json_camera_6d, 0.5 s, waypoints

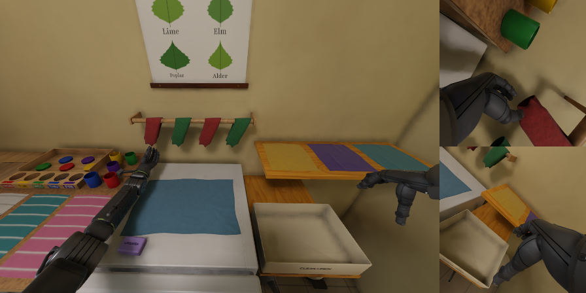R 386 131 354, 0 85 52, 0 -52 85, 81, tips 13 -10 103, 18 89 104, 3 90 105, -11 90 102, -24 88 86. L -352 12 744, 19 -96 19, 18 -15 -97, 28, tips 12 -19 104, 18 -60 105, 4 -59 105, -10 -60 102, -23 -62 92. Base. Head 0 32. Camera 667, 0 -85 -53
{"right": {"position": [0.386, 0.131, 0.354], "rotation": [-1.000, -0.001, 0.000, 0.001, -0.524, 0.852], "gripper": 0.081, "thumb": [0.013, -0.010, 0.103], "index": [0.018, 0.089, 0.104], "middle": [0.003, 0.090, 0.105], "ring": [-0.011, 0.090, 0.102], "little": [-0.024, 0.088, 0.086]}, "left": {"position": [-0.352, 0.012, 0.744], "rotation": [-0.965, -0.222, -0.142, 0.178, -0.151, -0.972], "gripper": 0.028, "thumb": [0.012, -0.019, 0.104], "index": [0.018, -0.060, 0.105], "middle": [0.004, -0.059, 0.105], "ring": [-0.010, -0.060, 0.102], "little": [-0.023, -0.062, 0.092]}, "base": [0.000, 0.000, 0.000], "head": [0.001, 0.551]}

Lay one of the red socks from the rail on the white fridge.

{"right": {"position": [0.386, 0.131, 0.353], "rotation": [-1.000, -0.002, 0.000, 0.001, -0.524, 0.852], "gripper": 0.081, "thumb": [0.013, -0.010, 0.103], "index": [0.018, 0.089, 0.104], "middle": [0.003, 0.090, 0.105], "ring": [-0.011, 0.090, 0.102], "little": [-0.024, 0.088, 0.086]}, "left": {"position": [-0.350, -0.019, 0.704], "rotation": [-0.967, -0.216, -0.137, 0.174, -0.162, -0.971], "gripper": 0.028, "thumb": [0.012, -0.018, 0.105], "index": [0.018, -0.060, 0.105], "middle": [0.004, -0.059, 0.105], "ring": [-0.010, -0.060, 0.102], "little": [-0.023, -0.062, 0.092]}, "base": [0.000, 0.000, 0.000], "head": [0.001, 0.551]}
